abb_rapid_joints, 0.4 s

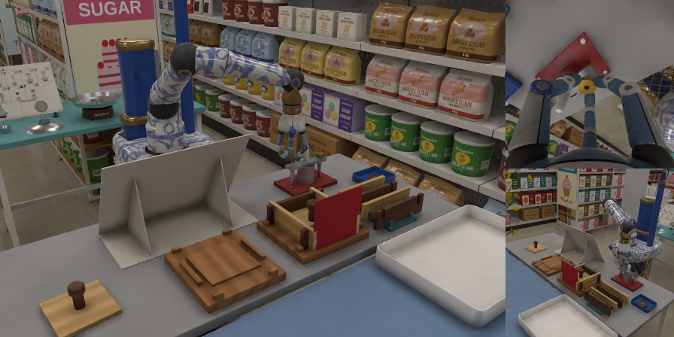R joints 13 51 72 95 -50 72 -134, 469 264 124, 0 2 -100, -92 -39 0, 23, tips 0 -23 147, 13 8 146, -17 10 146. Torso joints 508. Base. Camera 1561 -616 700, -76 51 -41, 56 83 -1
MoveAbsJ [12.8,51.4,71.6,94.6,-50.3,71.9,-133.8], vmax, fine, tool0;
g_MoveTo 22.9;
Set_thumb [0.0,-23.0,146.6];
Set_index [13.2,7.8,146.3];
Set_middle [-17.3,10.2,145.8];
Set_torso [507.7];
Set_base [0.0,0.0,0.0];

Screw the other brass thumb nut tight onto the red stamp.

MoveAbsJ [12.5,52.1,70.8,95.1,-51.0,70.9,-133.5], vmax, fine, tool0;
g_MoveTo 7.5;
Set_thumb [0.0,-14.9,143.6];
Set_index [7.7,2.6,143.1];
Set_middle [-11.2,5.1,142.8];
